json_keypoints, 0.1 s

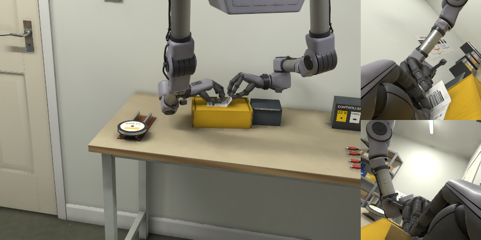R 321 -96 116, 0 78 -63, 16 62 77, 0, tips 15 31 124, 20 43 123, 5 44 124, -11 47 122, -28 48 110. L 332 -53 88, -3 -75 -66, 3 66 -75, 0, tips 16 -43 123, 21 -57 125, 5 -57 125, -12 -58 122, -31 -59 109. Base. Camera -1340 654 777, 87 -28 -40, -30 -95 3
{"right": {"points": [320.4, -188.9, 191.4, 319.3, -101.7, 108.4, 322.6, -89.3, 123.8], "thumb": [14.8, 30.7, 123.7], "index": [20.1, 43.3, 123.1], "middle": [5.0, 44.4, 123.9], "ring": [-10.7, 47.0, 121.7], "little": [-28.3, 48.2, 109.6]}, "left": {"points": [336.0, 36.8, 168.0, 332.4, -46.1, 80.8, 331.8, -59.4, 95.7], "thumb": [16.1, -42.8, 122.9], "index": [21.3, -57.2, 125.4], "middle": [5.0, -57.4, 125.4], "ring": [-11.8, -58.2, 121.8], "little": [-30.6, -59.0, 109.3]}, "base": [0.0, 0.0, 0.000]}

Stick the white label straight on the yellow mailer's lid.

{"right": {"points": [319.4, -188.6, 190.4, 318.4, -101.5, 107.2, 321.6, -89.0, 122.8], "thumb": [14.7, 29.8, 123.5], "index": [20.1, 44.0, 122.6], "middle": [5.0, 45.9, 123.9], "ring": [-10.7, 48.5, 121.7], "little": [-28.5, 48.9, 109.4]}, "left": {"points": [334.8, 35.9, 164.1, 331.5, -39.7, 68.8, 330.3, -67.1, 99.3], "thumb": [13.1, -20.8, 126.9], "index": [21.2, -57.4, 125.5], "middle": [5.0, -57.8, 125.7], "ring": [-12.2, -58.0, 121.9], "little": [-30.4, -58.9, 109.3]}, "base": [0.0, -0.2, 0.000]}
